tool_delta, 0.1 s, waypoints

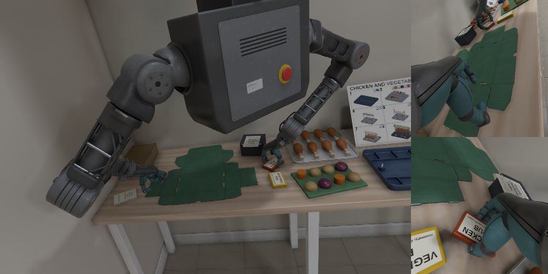R 199 662 1002, 0 100 -1, -64 1 76, 55, tips 16 12 124, 24 81 125, 6 81 125, -10 43 56. L -327 610 873, 10 99 7, -84 12 -52, 27, tips 16 -18 106, 16 -76 108, 6 -44 74, -10 -40 66. Base. Camera 680, -8 42 90, 98 18 0

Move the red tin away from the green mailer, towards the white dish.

R500500499500500500513t500492500i500509500m500509500r500499502 L499499501500500500499t500500500i500500499m500500500r500500500 B500500501
